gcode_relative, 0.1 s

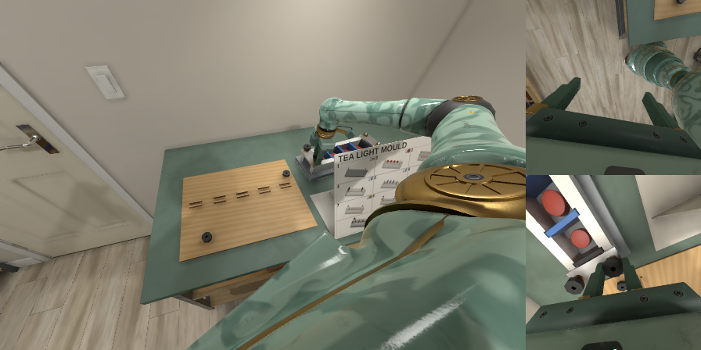R 386 -544 967, 0 0 -100, -83 56 0, 31. L 344 290 1197, 0 0 -100, -70 -72 0, 110. Base. Head -37 49. Camera 100 -47 1464, 53 -40 -75, -60 -80 0

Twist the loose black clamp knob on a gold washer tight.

T1 G91 G1 X0.0 Y0.0 Z0.0 A0.0 B0.0 C0.0 S20.7
